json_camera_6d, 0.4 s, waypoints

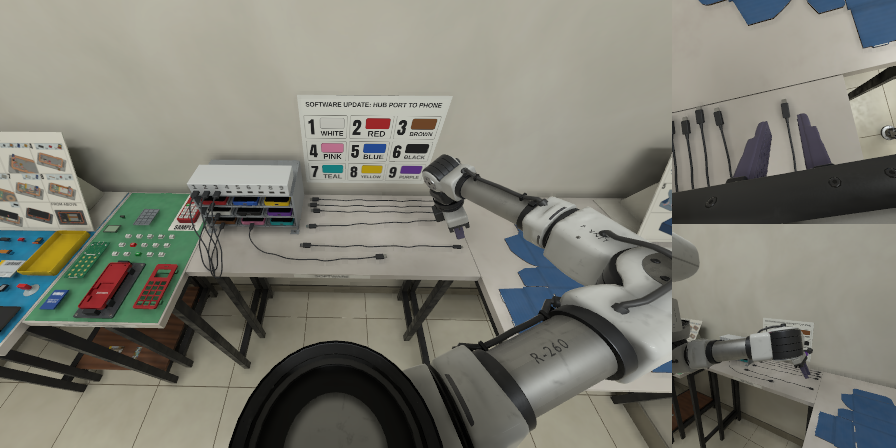R 344 16 692, 49 57 66, -1 76 -65, 30. Base. Head 0 49. Camera 619, 0 -66 -75
{"arm": {"position": [0.344, 0.016, 0.692], "rotation": [0.873, -0.308, -0.378, -0.012, 0.760, -0.650], "gripper": 0.030}, "base": [0.000, 0.000, 0.000], "head": [-0.002, 0.850]}

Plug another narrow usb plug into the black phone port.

{"arm": {"position": [0.372, 0.032, 0.711], "rotation": [0.873, -0.299, -0.385, -0.024, 0.762, -0.648], "gripper": 0.030}, "base": [0.000, 0.000, 0.000], "head": [-0.004, 0.850]}
